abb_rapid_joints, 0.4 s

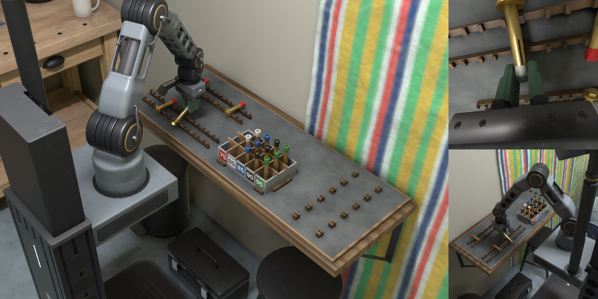R joints -23 31 114 0 36 24, 445 162 67, 0 0 -100, 2 100 0, 15. Torso joints 541. Base. Camera -535 -1077 1216, 51 56 -65, 74 -67 1
MoveAbsJ [-22.8,30.5,113.5,-0.1,35.9,23.8], vmax, fine, tool0;
g_MoveTo 15.5;
Set_torso [540.8];
Set_base [0.0,0.0,0.0];

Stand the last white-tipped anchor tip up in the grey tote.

MoveAbsJ [-26.9,19.5,125.5,0.0,35.4,27.8], vmax, fine, tool0;
g_MoveTo 14.3;
